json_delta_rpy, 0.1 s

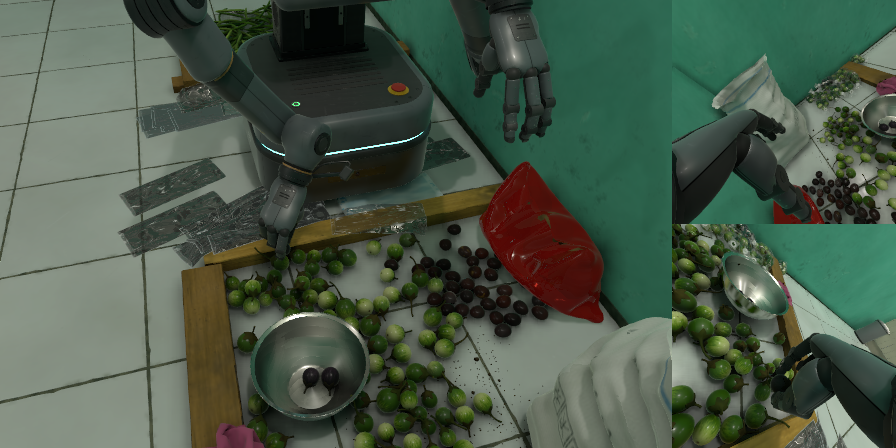R 413 -214 104, -7 -13 -99, 78 -62 3, 12, tips 16 27 123, 25 66 125, 6 45 64, -14 42 56. L 548 103 449, 0 0 -100, -100 0 0, 96, tips 17 13 122, 29 -106 123, 6 -107 125, -18 -107 121. Camera 1137 -322 883, -68 21 -70, 28 96 1

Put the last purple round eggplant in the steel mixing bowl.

{"right": {"position": {"x": 16.6, "y": -2.8, "z": 6.2}, "rotation": {"roll": 1.1, "pitch": -0.6, "yaw": 2.0}, "grip": 0.00}, "left": {"position": {"x": 0.0, "y": -0.1, "z": 0.0}}}
